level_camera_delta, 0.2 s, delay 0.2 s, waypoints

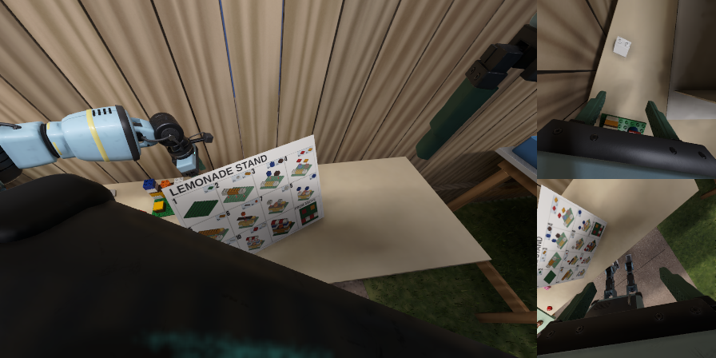R 223 125 122, 0 100 0, 94 0 -34, 110. L -239 500 408, 16 99 5, 25 1 -97, 70. Base. Head 20 52. Camera 1376, 0 79 62, 100 0 0

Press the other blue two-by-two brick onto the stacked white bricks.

R500499500500500500500 L599517520501499495500 B500500500
